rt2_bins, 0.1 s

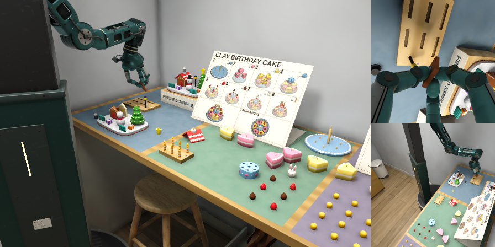R 361 -391 123, 21 -34 -91, 21 -90 39, 8, tips 0 -14 152, 10 6 151, -10 6 151. Base. Camera -928 -189 498, 87 -27 -41, -30 -95 0

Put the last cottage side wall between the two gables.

0 123 131 129 136 122 101 255 128 128 128 128 128 128 128 128 128 128 128 128
